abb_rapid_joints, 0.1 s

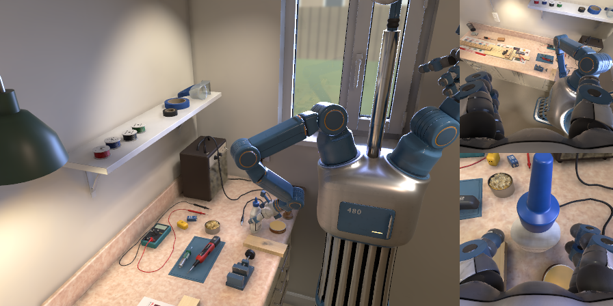R joints 58 86 -12 127 33 -90 123, 50 -433 90, -16 -76 -63, -98 21 0, 89, tips 0 -56 116, 15 56 117, -15 56 117. L joints -54 -29 -29 111 14 68 39, 283 110 788, 19 -82 -55, -96 -28 9, 115, tips 0 72 116, 15 -71 117, -15 -71 117. Torso joints 529. Camera 1314 -52 1001, -84 -34 -42, -36 93 -3
T_ROB_R: MoveAbsJ [57.5,85.6,-11.8,126.9,33.0,-89.8,123.5], vmax, fine, tool0;
T_ROB_R: g_MoveTo 89.4;
T_ROB_R: Set_thumb [0.0,-56.5,116.0];
T_ROB_R: Set_index [15.2,55.5,117.2];
T_ROB_R: Set_middle [-15.3,55.6,117.2];
T_ROB_L: MoveAbsJ [-54.1,-28.5,-29.4,111.4,14.2,68.1,38.8], vmax, fine, tool0;
T_ROB_L: g_MoveTo 114.6;
T_ROB_L: Set_thumb [0.0,72.0,115.6];
T_ROB_L: Set_index [15.2,-70.7,117.3];
T_ROB_L: Set_middle [-15.2,-70.7,117.3];
Set_torso [528.9];

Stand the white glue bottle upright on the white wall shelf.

T_ROB_R: MoveAbsJ [57.7,85.6,-12.4,126.2,32.2,-89.3,123.2], vmax, fine, tool0;
T_ROB_R: g_MoveTo 89.2;
T_ROB_R: Set_thumb [0.0,-55.5,116.0];
T_ROB_R: Set_index [15.2,54.5,117.3];
T_ROB_R: Set_middle [-15.3,54.5,117.2];
